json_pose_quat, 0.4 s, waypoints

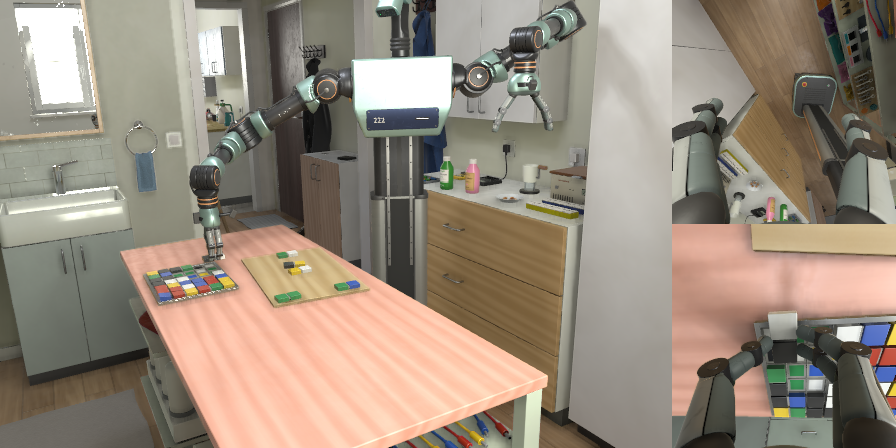R 363 -588 51, -5 -2 -100, 88 47 -5, 25, tips 0 -21 145, 12 21 146, -12 21 146. L 314 325 392, 0 0 -100, 0 -100 0, 126, tips 0 75 145, 12 -74 147, -12 -74 147. Base. Camera 1963 -128 564, -96 -5 -26, -4 100 -4
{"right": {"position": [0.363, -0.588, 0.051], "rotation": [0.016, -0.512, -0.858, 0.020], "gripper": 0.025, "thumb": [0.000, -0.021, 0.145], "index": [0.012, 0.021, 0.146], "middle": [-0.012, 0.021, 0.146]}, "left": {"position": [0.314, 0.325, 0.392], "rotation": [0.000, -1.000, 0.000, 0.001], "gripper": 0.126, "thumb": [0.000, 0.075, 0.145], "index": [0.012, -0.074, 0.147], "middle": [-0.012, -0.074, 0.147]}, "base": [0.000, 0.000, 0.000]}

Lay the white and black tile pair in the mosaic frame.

{"right": {"position": [0.361, -0.620, 0.048], "rotation": [0.013, -0.507, -0.862, 0.024], "gripper": 0.011, "thumb": [0.000, -0.012, 0.142], "index": [0.012, 0.016, 0.145], "middle": [-0.012, 0.015, 0.145]}, "left": {"position": [0.314, 0.326, 0.392]}}
